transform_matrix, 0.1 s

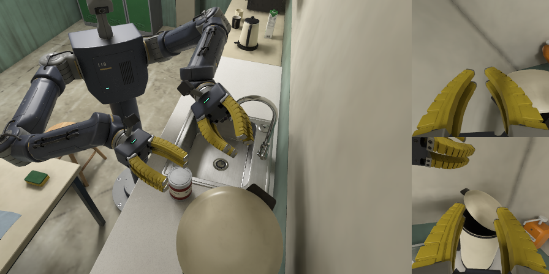R 840 -10 1399, 86 51 -4, 51 -86 0, 62. L 914 100 1524, 99 -11 0, -9 -76 -65, 20. Camera 1158 -120 1897, -58 34 -74, 46 89 5
right matrix: 0.032 0.510 0.860 0.840 0.020 -0.860 0.510 -0.010 0.999 0.000 -0.038 1.399; gripper: 0.062
left matrix: -0.067 -0.085 0.994 0.914 -0.644 -0.757 -0.108 0.100 0.762 -0.648 -0.004 1.524; gripper: 0.020

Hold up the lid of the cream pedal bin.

right matrix: 0.033 0.510 0.860 0.841 0.019 -0.860 0.509 -0.010 0.999 0.000 -0.038 1.398; gripper: 0.061
left matrix: -0.067 -0.085 0.994 0.913 -0.644 -0.757 -0.108 0.100 0.762 -0.648 -0.004 1.523; gripper: 0.060
